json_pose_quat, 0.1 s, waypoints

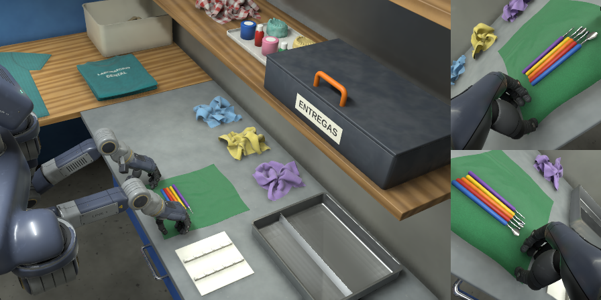R 442 83 15, -2 -1 -100, 99 11 -2, 28, tips 15 25 124, 21 68 125, 4 68 125, -12 67 122, -28 69 109. L 434 297 15, -2 0 -100, -100 5 2, 30, tips 15 -23 125, 21 -68 125, 4 -69 125, -12 -70 122, -27 -72 109. Base. Camera 99 -885 1126, 37 69 -62, 89 -44 4
{"right": {"position": [0.442, 0.083, 0.015], "rotation": [0.005, -0.668, -0.744, 0.010], "gripper": 0.028, "thumb": [0.015, 0.025, 0.124], "index": [0.021, 0.068, 0.125], "middle": [0.004, 0.068, 0.125], "ring": [-0.012, 0.067, 0.122], "little": [-0.028, 0.069, 0.109]}, "left": {"position": [0.434, 0.297, 0.015], "rotation": [0.007, 0.688, -0.726, -0.007], "gripper": 0.030, "thumb": [0.015, -0.023, 0.125], "index": [0.021, -0.068, 0.125], "middle": [0.004, -0.069, 0.125], "ring": [-0.012, -0.070, 0.122], "little": [-0.027, -0.072, 0.109]}, "base": [0.000, 0.000, 0.000]}

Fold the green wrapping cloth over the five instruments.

{"right": {"position": [0.442, 0.082, 0.010], "rotation": [0.005, -0.668, -0.744, 0.012], "gripper": 0.030, "thumb": [0.015, 0.024, 0.124], "index": [0.021, 0.069, 0.126], "middle": [0.004, 0.069, 0.126], "ring": [-0.012, 0.070, 0.122], "little": [-0.028, 0.072, 0.109]}, "left": {"position": [0.434, 0.298, 0.012], "rotation": [0.009, 0.688, -0.726, -0.009], "gripper": 0.031, "thumb": [0.015, -0.024, 0.125], "index": [0.021, -0.070, 0.126], "ring": [-0.012, -0.071, 0.122], "little": [-0.027, -0.071, 0.109]}}
